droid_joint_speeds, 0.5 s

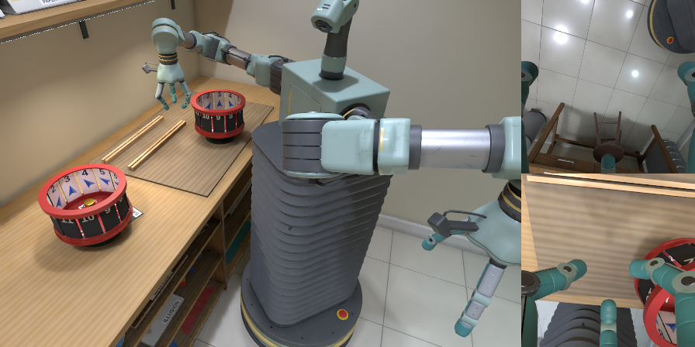R joints 89 73 -65 115 -139 146 -35, 379 -405 225, 0 -1 -100, -94 -34 1, 50, tips 0 -33 146, 28 17 147, -28 17 147. L joints 116 22 59 103 -72 -129 2, 164 587 339, 0 0 -100, 0 -100 0, 142, tips 0 82 147, 71 -41 147, -71 -41 147. Torso joints 320. Base. Camera 587 713 759, -36 -71 -61, -90 43 3

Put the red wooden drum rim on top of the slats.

done
